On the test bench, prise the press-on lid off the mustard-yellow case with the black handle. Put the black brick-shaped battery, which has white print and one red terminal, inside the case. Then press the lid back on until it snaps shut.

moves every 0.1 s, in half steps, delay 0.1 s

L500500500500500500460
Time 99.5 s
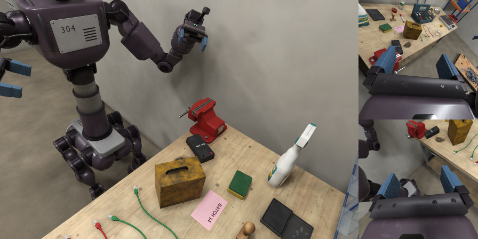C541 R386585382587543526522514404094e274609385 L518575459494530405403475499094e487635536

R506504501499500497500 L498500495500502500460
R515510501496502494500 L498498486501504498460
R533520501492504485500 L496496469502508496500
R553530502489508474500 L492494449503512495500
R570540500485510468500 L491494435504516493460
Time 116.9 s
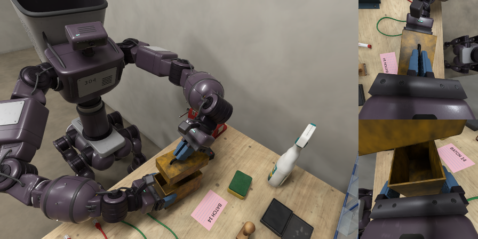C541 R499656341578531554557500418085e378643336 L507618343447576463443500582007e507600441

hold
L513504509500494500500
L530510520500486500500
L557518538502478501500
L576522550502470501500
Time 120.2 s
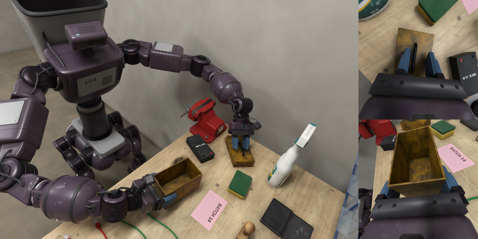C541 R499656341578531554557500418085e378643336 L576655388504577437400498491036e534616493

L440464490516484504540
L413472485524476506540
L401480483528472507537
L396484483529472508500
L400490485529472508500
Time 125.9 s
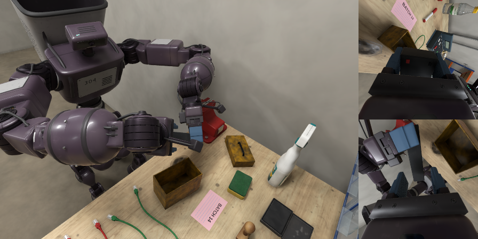C541 R500607352531572562497566425054e401593339 L522618360516566427494427432066e530596478

L501496498498498504500
hold
L499498502
hold
hold
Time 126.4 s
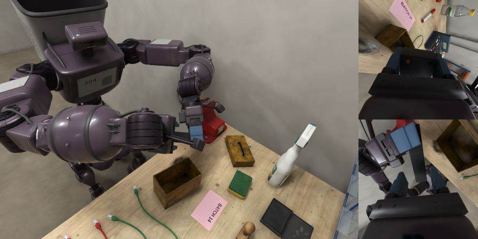C541 R501606353530572563496567426054e403592340 L522618359516565426496426433066e530597478

R502510505
R504518513
R507528522500498500500
R511532528
R511532528
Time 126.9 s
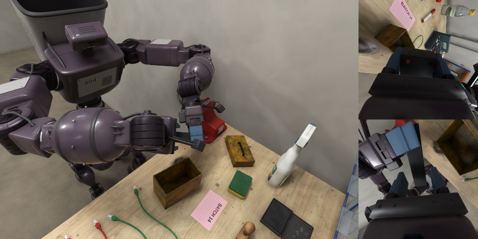C541 R502611356529572563497567426054e403594339 L522618359516566426496426433066e530597478

R511526523
R508522520
R508516515
R504508509
hold
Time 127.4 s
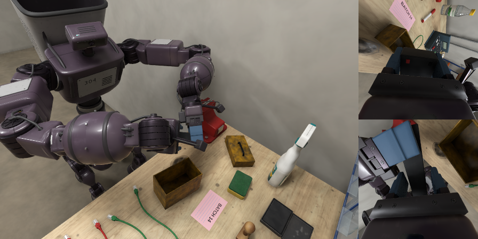C541 R504617361529572563497567426054e404598340 L522618359516566426496426433066e530597478

R497500501
R498500499498500499460
R500500500500500500460
R500500500500500500460
hold
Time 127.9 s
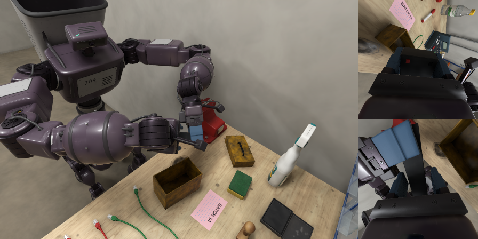C541 R504617362529572563497567425052e404598340 L522618359516566426496426433066e530597478

R500498500500500500460
R500498500500500500463
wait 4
L499500502500502500519
hold
hold
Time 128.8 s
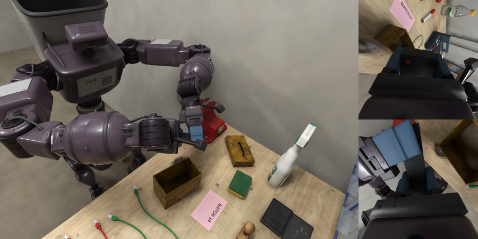C541 R504617362530572563497566425034e404598340 L522618359517565426496426433070e530597478

hold
hold
hold
L497496505
L496486516
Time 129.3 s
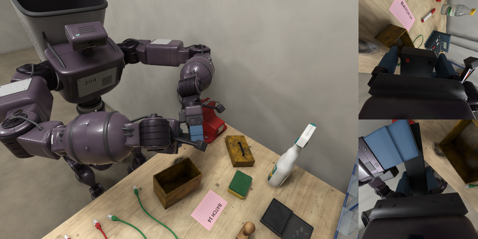C541 R504617361529572563497566425034e404598340 L522618360516566426496426433085e530597478

L493472532
L491460549e506470541
R498498499499498497500 L505470552502508492460
R499502497495496497500 L530498542506522483460
R501508489488490496500 L552530531510532476460
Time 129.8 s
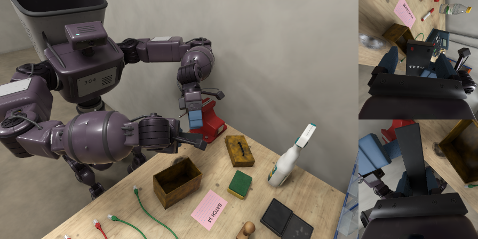C541 R504617361529573562498565424034e404597340 L522611370516565426490426433085e531592487

R503514481480482494500 L566540525512538472500
R500514478471476490500 L568542526513540471466
R498514472465470489500 L568540526511540470500
R500520469463468490500 L566544525511540470500
R501524467461468489500 L568546526511538470500
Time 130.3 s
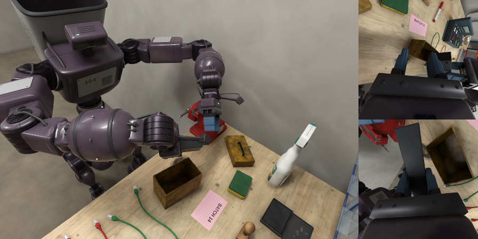C541 R504621355522585548519545413034e407596341 L540622376508570429448442437044e534597495

R501522467462466487500 L570546526511538470500
R499516466462466487500 L568542526512540468500
R502516470463470488500 L568542526512540468500
R503516472469474491500e496488500 L568546526511540470500
R502512479476480494500 L570546526511540470500
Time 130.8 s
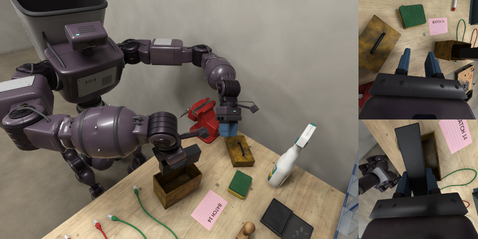C541 R505628346520596521551508414034e408593342 L561636384504576435413471460036e535605497

R500504487485486495500 L568542526509540469500
R498500495493492496500 L562540523510536471500
R499500497496498498500 L555536519509532473500
L542528515506524479500
L528516512505516487500
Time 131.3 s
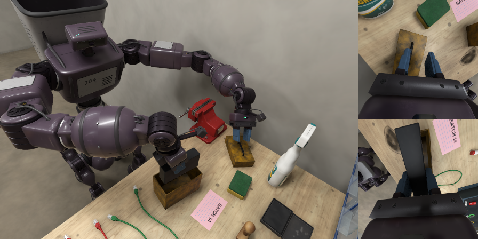C541 R505630344521597514557499418034e407592342 L577646389504580441401497488036e534611493

L515506505
L504502502501502498500
hold
L500500500
hold
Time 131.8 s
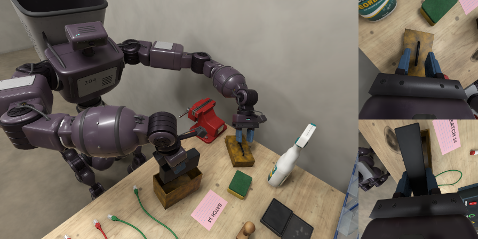C541 R505629344521597514557499418034e407592342 L579647390505581441400500491036e534611493

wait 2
R499494502
L500498500
R498494499
R498496499
hold
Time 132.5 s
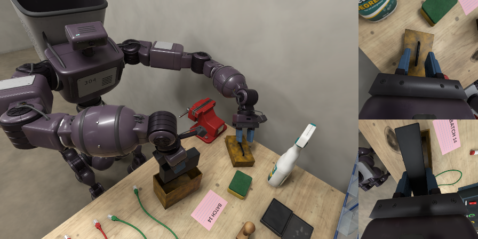C541 R505629344521597514557499418034e407592342 L579647390505581441400500491036e534611493

R500500500
R502510501
R501524503501498503500
R501544503
R500554500500500500500
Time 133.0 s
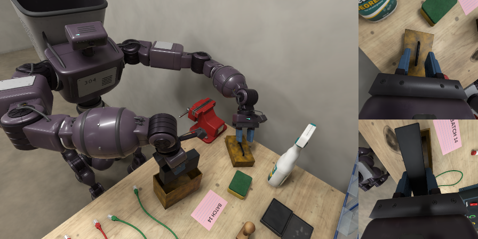C541 R505633344520597515558501418034e408595342 L579647390505581441400500491036e534611492

R498560499
R498560499
R500562500
R501560498
R500552500
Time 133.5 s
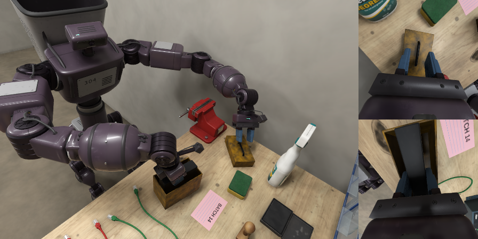C541 R505650344520597515557500418034e407603341 L579647390505581441400500491036e534611493

R500538500
R499526502
R500516500500500500510
R500508500500500500506
hold
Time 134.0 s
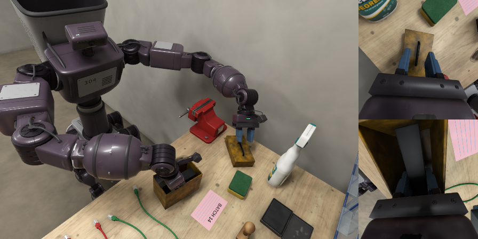C541 R505659344520597515557500418034e408607341 L579646390505581441400500491036e534611493

hold
hold
hold
hold
hold
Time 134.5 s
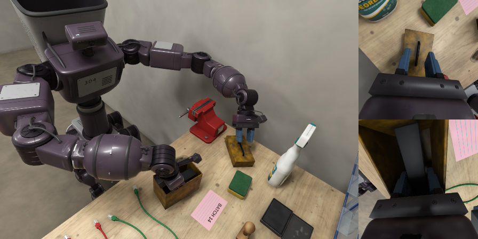C541 R505659344520597515557500418040e408607341 L579647390505581441400500491036e534611492

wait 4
R500502500
hold
hold
hold
R500484500
R500464500
